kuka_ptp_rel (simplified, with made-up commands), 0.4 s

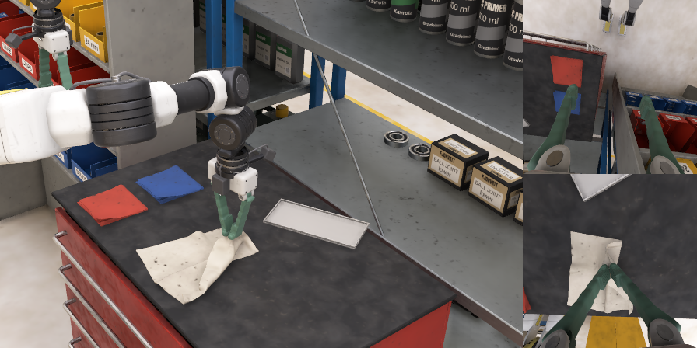R joints 128 48 -123 79 -75 17 -72, 581 -491 64, 0 0 -100, 21 -98 0, 1. L joints 162 -3 -124 105 -39 43 -159, 434 -2 227, 0 0 -100, 0 100 0, 124. Torso joints 537. Camera -195 -1588 1043, 52 67 -53, 80 -60 2

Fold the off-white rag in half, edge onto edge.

R: PTP_REL {A1 0.26, A2 -0.70, A3 -3.61, A4 -10.21, A5 0.24, A6 3.31, A7 -16.99}
R: GRIP(0.0)
L: PTP_REL {A1 0.00, A2 -0.04, A3 0.00, A4 -0.06, A5 -0.01, A6 0.03, A7 -0.01}
